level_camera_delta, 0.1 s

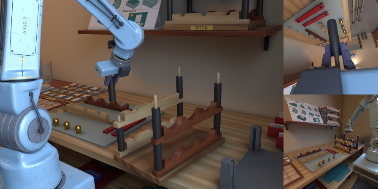R -111 240 932, -36 82 45, -78 0 -62, 22. Camera 492, -2 30 95, 100 6 0

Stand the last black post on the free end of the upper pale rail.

R514502448499495500478
